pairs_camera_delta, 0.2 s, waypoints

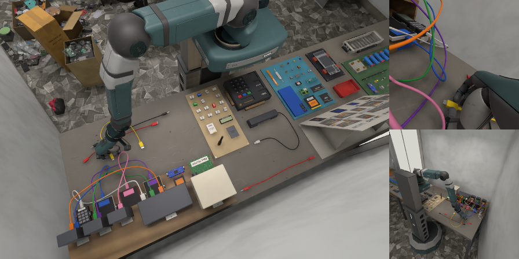R -373 122 901, 3 52 85, -94 29 -15, 6, tips 17 32 107, 18 62 108, 6 43 74. Base. Camera 1690, 3 -38 -93

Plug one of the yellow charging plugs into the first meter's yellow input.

position x=+0 y=+0 z=+0 rotation rx=-0.9 ry=+0.7 rz=+1.0 grip=-3 thumb thumb_x=+0 thumb_y=+1 thumb_z=+0 index index_x=+0 index_y=-5 index_z=+0 middle middle_x=+0 middle_y=+0 middle_z=+0 | base forward=+0 left=+0 turn_left=+0.0
